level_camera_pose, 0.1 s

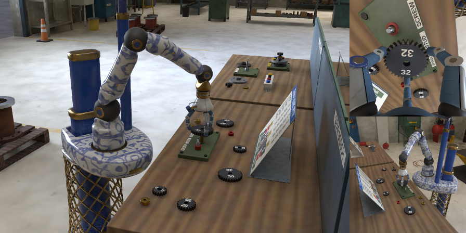R 127 700 1619, 0 100 -1, -27 0 96, 93, tips 0 -56 147, 46 26 147, -48 26 147. Base. Camera 1648, 0 37 93, 100 -1 0
R532675655500600499473500596093t500500500i500500500m500500500 B500500500

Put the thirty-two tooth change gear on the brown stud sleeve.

R532678655500600499473500596078t500526496i467482491m534480492
